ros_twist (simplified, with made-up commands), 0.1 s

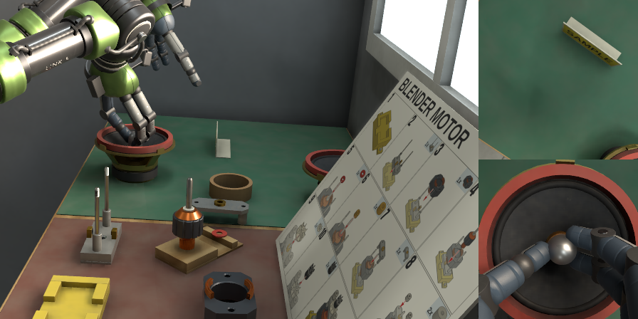R 447 299 74, 28 22 -94, 79 -61 9, 12, tips 0 -14 144, 12 15 146, -12 15 146. L 502 479 152, 37 22 -90, 52 -85 0, 126, tips 0 78 144, 12 -76 145, -12 -77 145. Base. Camera 602 -754 437, 3 94 -35, 100 0 7

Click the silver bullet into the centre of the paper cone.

right_twist: {linear: {x: 0.001, y: 0.002, z: -0.023}, angular: {x: 0.00, y: 0.00, z: 0.00}}
right_gripper: {position: 0.001}
right_thumb: {thumb_x: 0.000, thumb_y: 0.000, thumb_z: 0.000}
right_index: {index_x: 0.000, index_y: 0.000, index_z: 0.000}
right_middle: {middle_x: 0.000, middle_y: 0.000, middle_z: 0.000}
left_twist: {linear: {x: 0.000, y: 0.000, z: 0.000}, angular: {x: 0.00, y: 0.00, z: 0.00}}
left_gripper: {position: 0.126}
left_thumb: {thumb_x: 0.000, thumb_y: 0.000, thumb_z: 0.000}
left_index: {index_x: 0.000, index_y: 0.000, index_z: 0.000}
left_middle: {middle_x: 0.000, middle_y: 0.000, middle_z: 0.000}
cmd_vel: {linear: {x: 0.000, y: 0.000}, angular: {z: 0.00}}
